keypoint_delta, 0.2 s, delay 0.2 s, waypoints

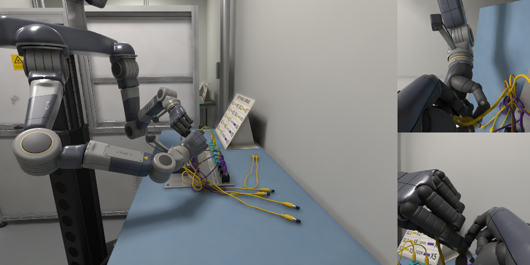R -15 254 798, 11 37 92, 72 -67 18, 3, tips 18 33 107, 19 56 107, 7 45 63, -10 43 55, -22 42 50. L -32 235 792, 68 70 -22, 21 10 97, 1, tips 14 -35 124, 16 -57 126, 7 -44 70, -10 -41 62, -21 -39 56. Base. Camera 405, 0 26 96, 100 1 0

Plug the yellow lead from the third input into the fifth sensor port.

R499500500498503500504497501t500499500i500501500m500500500r500500500l500500500 L501499499499500498501502506t504473489i504526488m500500496r500499495l500500497 B500500500
